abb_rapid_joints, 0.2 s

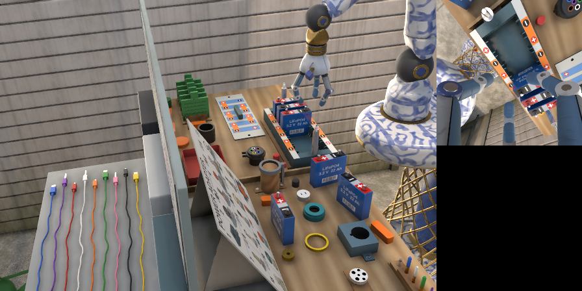R joints 8 1 9 123 0 56 62, 390 7 178, 0 0 -100, 48 -87 0, 56, tips 0 -35 147, 32 19 147, -31 18 147. Torso joints 532. Base. Camera 873 1210 838, -12 -83 -54, -98 18 -5
MoveAbsJ [7.8,0.7,9.1,123.1,0.0,56.1,62.2], vmax, fine, tool0;
g_MoveTo 56.4;
Set_thumb [0.0,-35.2,146.6];
Set_index [32.4,18.6,146.7];
Set_middle [-31.1,18.0,146.8];
Set_torso [532.1];
Set_base [0.0,0.0,0.0];

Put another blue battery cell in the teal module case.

MoveAbsJ [3.0,-1.1,13.6,124.5,1.1,56.6,50.5], vmax, fine, tool0;
g_MoveTo 55.1;
Set_thumb [0.0,-35.4,146.6];
Set_index [30.9,18.3,146.5];
Set_middle [-30.9,18.0,146.9];
